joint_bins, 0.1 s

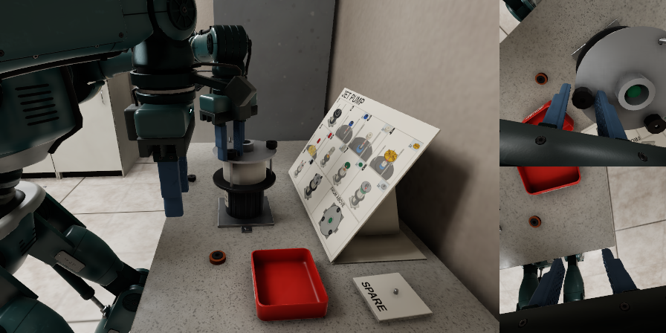R joints 114 62 -98 116 -75 96 -128, 392 -266 217, 0 1 -100, 1 -100 -1, 50. L joints 97 10 -88 83 97 -94 -156, 461 -20 180, 0 0 -100, 76 65 0, 33. Torso joints 328. Base. Camera 462 -614 404, 6 92 -40, 100 -6 0

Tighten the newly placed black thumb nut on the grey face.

128 128 128 128 128 128 128 116 128 128 128 128 128 128 134 92 128 128 128 128
